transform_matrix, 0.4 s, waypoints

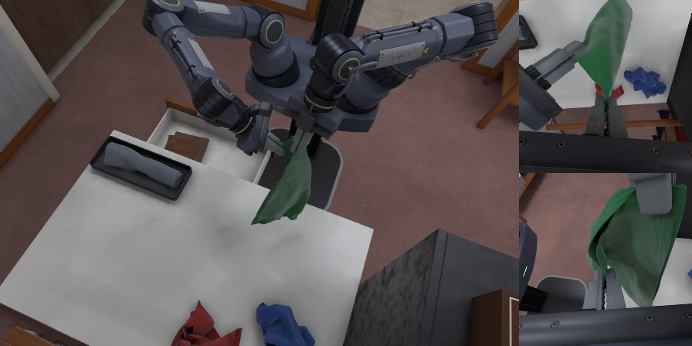R 472 3 1155, -15 71 -69, 98 21 -1, 3. L 508 49 1241, 36 -10 -93, 24 97 -1, 3. Base. Camera 959 98 1940, -45 -13 -88, -36 93 5
right matrix: -0.138 0.978 -0.154 0.472 0.674 0.207 0.709 0.003 0.725 -0.006 -0.688 1.155; gripper: 0.003
left matrix: -0.901 0.239 0.363 0.508 0.218 0.971 -0.098 0.049 -0.376 -0.009 -0.927 1.241; gripper: 0.003
base: 0.000 0.000 0.000

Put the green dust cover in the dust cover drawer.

right matrix: -0.130 0.984 -0.122 0.472 0.740 0.178 0.649 -0.002 0.660 -0.006 -0.751 1.162; gripper: 0.000
left matrix: -0.951 -0.033 0.307 0.504 -0.036 0.999 -0.004 0.057 -0.307 -0.015 -0.952 1.237; gripper: 0.000
